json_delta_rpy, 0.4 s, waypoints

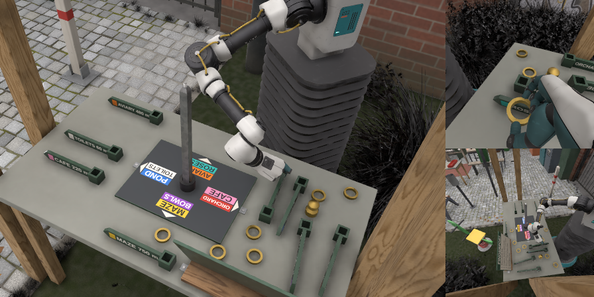R 280 -330 72, -40 34 -85, 72 69 -7, 27, tips 16 18 107, 16 76 108, 7 45 63, -10 43 56, -22 42 51. Base. Camera 1068 -907 1187, -61 30 -73, 39 92 4

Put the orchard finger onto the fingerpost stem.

{"arm": {"position": {"x": -64.9, "y": 5.9, "z": -36.0}, "rotation": {"roll": 4.1, "pitch": -0.7, "yaw": 14.8}, "grip": 0.13, "thumb": {"thumb_x": 0.6, "thumb_y": 9.9, "thumb_z": -2.7}, "index": {"index_x": 1.9, "index_y": -10.4, "index_z": -3.1}, "middle": {"middle_x": 0.0, "middle_y": 0.0, "middle_z": -0.1}, "ring": {"ring_x": 0.7, "ring_y": -0.7, "ring_z": 0.9}, "little": {"little_x": 0.6, "little_y": -0.4, "little_z": 0.2}}, "base": {"forward": -0.1, "left": 0.0, "turn_left": 0.0}}
